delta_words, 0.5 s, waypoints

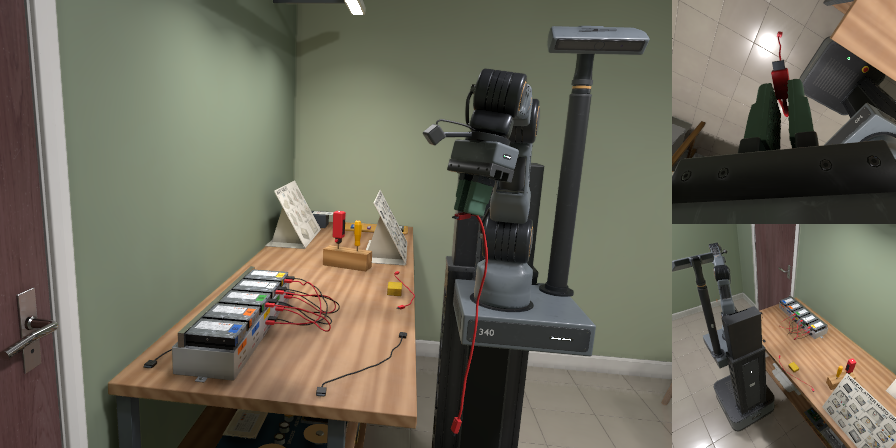R 224 134 829, -21 97 -13, -51 1 86, 11. Base. Camera 598, 1 20 98, 100 -3 0

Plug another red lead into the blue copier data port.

R right 0 close 11 B500500502
